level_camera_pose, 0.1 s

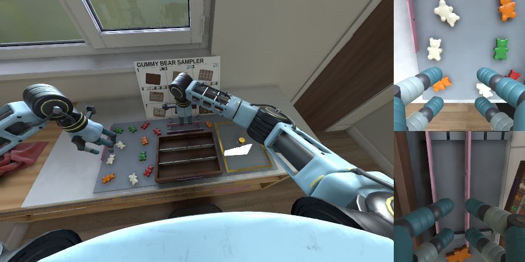R -54 510 416, -1 99 13, -12 -13 98, 10, tips 19 -13 131, 19 13 131, -19 14 131, -19 -14 131. L -342 436 226, 0 100 0, 99 0 11, 35, tips 19 26 131, 19 -26 131, -19 -26 131, -19 26 131. Base. Camera 594, 0 83 56, 100 0 0
R486627354499599513488487598010t500500500i500500500m500500500r500500500 L414609307500600500599500511035t500500500i500500500m500500500r500500500 B500500500

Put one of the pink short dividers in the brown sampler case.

R484631359498599517487483598011t500501500i500499500m500499500 Li500500499m500500499r500500499
